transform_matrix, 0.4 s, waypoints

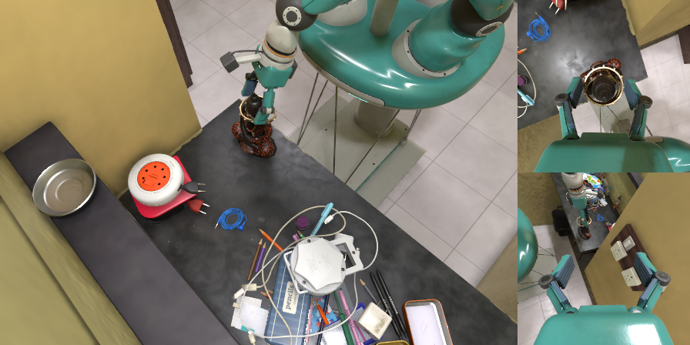R 353 -340 397, 53 68 -51, 84 -39 37, 96. L 489 -34 139, 36 -17 -92, -44 -90 0, 70. Camera 795 331 748, -29 -36 -89, -70 71 -6
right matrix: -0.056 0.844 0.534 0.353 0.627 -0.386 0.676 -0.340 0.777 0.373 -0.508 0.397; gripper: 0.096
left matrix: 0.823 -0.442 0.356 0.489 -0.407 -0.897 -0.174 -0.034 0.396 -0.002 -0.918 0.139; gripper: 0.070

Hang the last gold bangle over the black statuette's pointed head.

right matrix: -0.057 0.844 0.534 0.353 0.627 -0.386 0.676 -0.340 0.777 0.373 -0.507 0.397
left matrix: 0.822 -0.443 0.358 0.488 -0.407 -0.897 -0.175 -0.034 0.398 -0.002 -0.917 0.138; gripper: 0.088
